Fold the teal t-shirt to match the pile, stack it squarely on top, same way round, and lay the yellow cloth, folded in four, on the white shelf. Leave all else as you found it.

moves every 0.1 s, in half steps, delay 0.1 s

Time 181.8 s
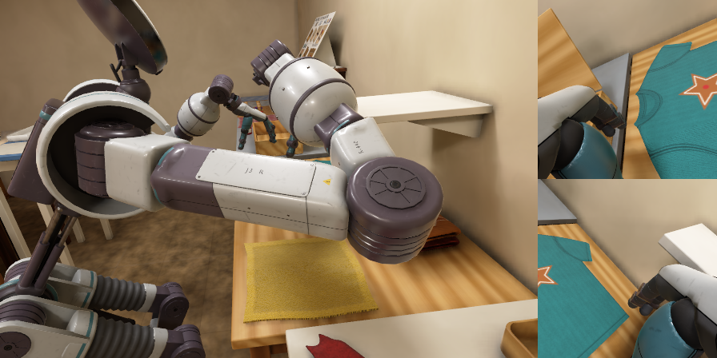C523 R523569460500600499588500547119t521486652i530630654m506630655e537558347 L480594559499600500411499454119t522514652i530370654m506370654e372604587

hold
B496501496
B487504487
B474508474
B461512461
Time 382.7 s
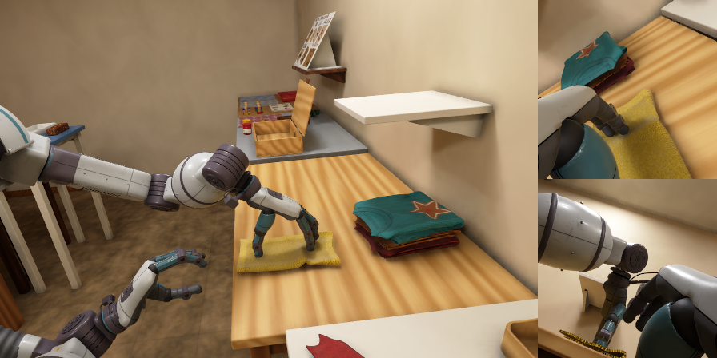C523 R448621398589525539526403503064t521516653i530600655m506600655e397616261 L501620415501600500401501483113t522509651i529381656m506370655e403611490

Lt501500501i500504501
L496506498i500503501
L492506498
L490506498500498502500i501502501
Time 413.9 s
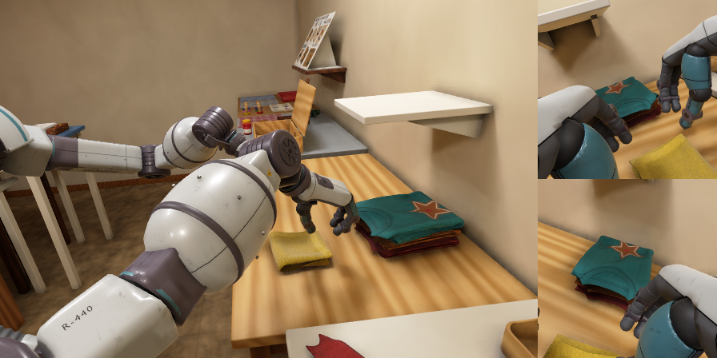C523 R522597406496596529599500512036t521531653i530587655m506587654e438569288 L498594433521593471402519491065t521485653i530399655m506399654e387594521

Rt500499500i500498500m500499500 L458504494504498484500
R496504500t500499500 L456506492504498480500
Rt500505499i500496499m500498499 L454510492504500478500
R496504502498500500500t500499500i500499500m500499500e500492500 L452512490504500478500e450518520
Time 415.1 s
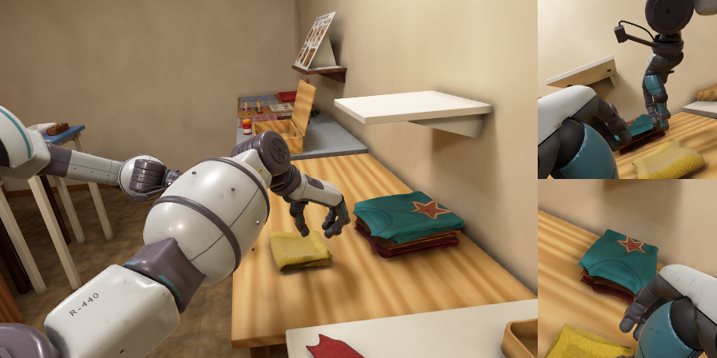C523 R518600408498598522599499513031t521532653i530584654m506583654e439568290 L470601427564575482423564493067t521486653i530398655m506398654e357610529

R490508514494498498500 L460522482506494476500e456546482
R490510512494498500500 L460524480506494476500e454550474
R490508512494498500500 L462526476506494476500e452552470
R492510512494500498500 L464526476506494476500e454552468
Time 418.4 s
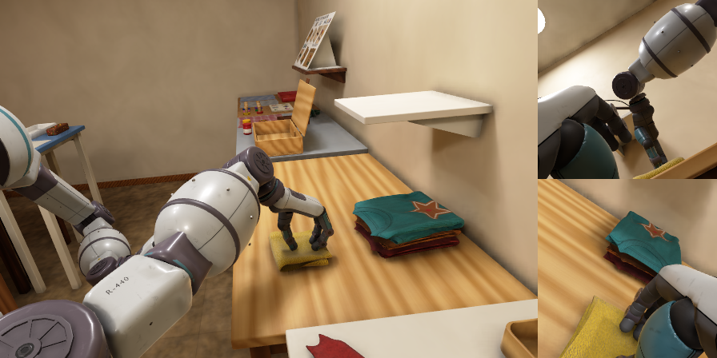C523 R512615416501600506599498515031t521532653i530584654m506583654e442571300 L445622411597526502474597498067t521486653i530398655m506398654e324643507

hold
R500504500m500500501
hold
hold
R500504500i500499500
Rm500501500
Rt500499500
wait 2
R498504500
R494504500
R490504500
R488504500
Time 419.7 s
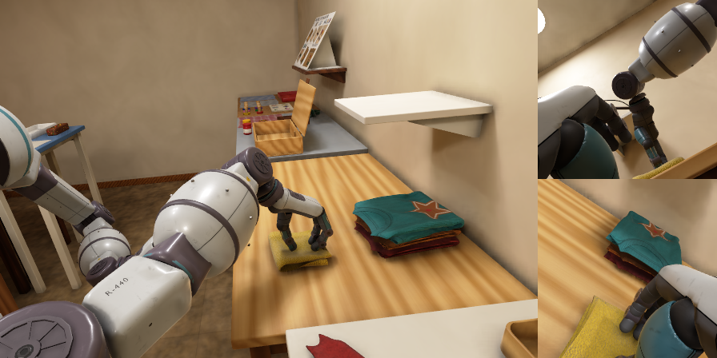C523 R511615416501600506599498515031t521533653i530583655m506584654e441572300 L445622411597526502474597498067t521486653i530398655m506398654e324643507

R486504498i501500500
R486506498500502500500
R484504498t500498500
R484504498
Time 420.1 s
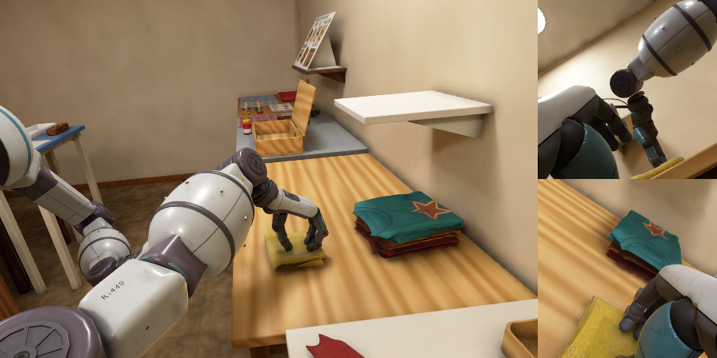C523 R508615416501600506599498515031t521533653i530584655m506584654e441572299 L445622411597526502474597498067t521486653i530398655m506398654e324643507

R484504498
R482506498i499500501
R480504498500502502500
R480504498t500498501i499500500
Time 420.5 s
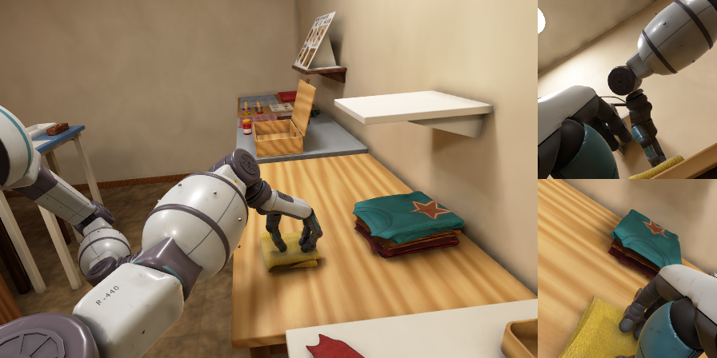C523 R504616415501600506599498514031t521533653i530584655m506584654e440573298 L445622411597526502474597498067t521486653i530398655m506398654e324643507

R478504500
R478506498498502500500
R478504498
R478504498
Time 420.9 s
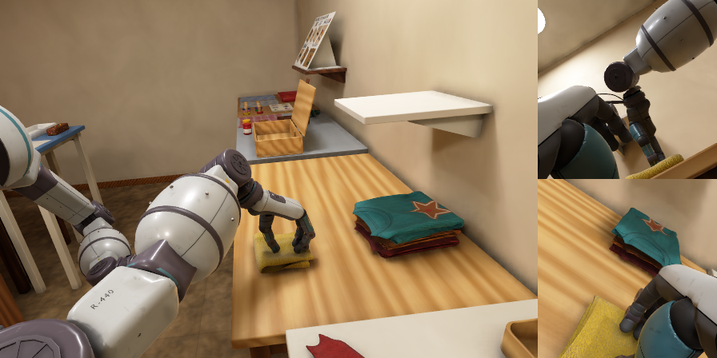C523 R500616415502600505599498513031t521533653i529584655m506584654e440574297 L445622411597526502474597498067t521486653i530398655m506398654e324643507

R478506498m500499501
R478506498500502502500t500497501
R478506498t500497500
R478506498i501499499
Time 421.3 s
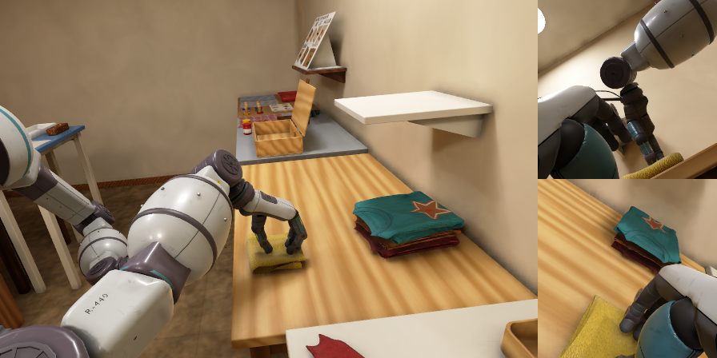C523 R496615414502600505599498512031t521533653i529584655m506584655e439575296 L445622411597526502474597498067t521486653i530398655m506398654e324643507

R476506498
R478506498500502502500m500500499
R478504498
R478506498
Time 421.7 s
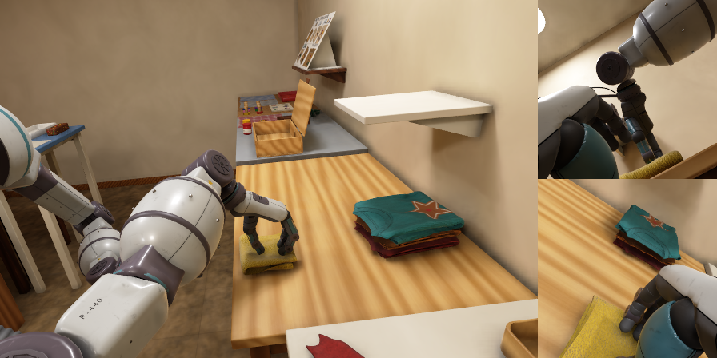C523 R491616414501600506599498511031t521532653i530583654m506583654e439576295 L445622411597526502474597498067t521486653i530398655m506398654e324643507

R478506498
R478504498500502500500t500501500i500501500
R480504498t501505499i499499500m500499500
R480506500t501507499i499497500m500498500
